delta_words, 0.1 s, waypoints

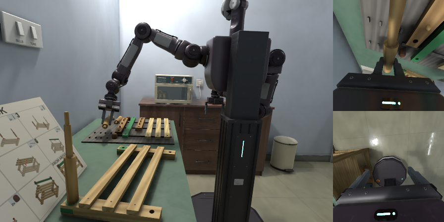R 366 295 1387, 0 100 0, 100 0 4, 110. L -311 278 979, -4 85 -52, 97 15 17, 27. Base. Camera 367, 1 21 98, 100 -3 0

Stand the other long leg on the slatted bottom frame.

R up 1 near 1 tipaway 0 L right 10 up 17 near 16 tipaway 1 ccw 9 tipleft 10 close 25 B500500500
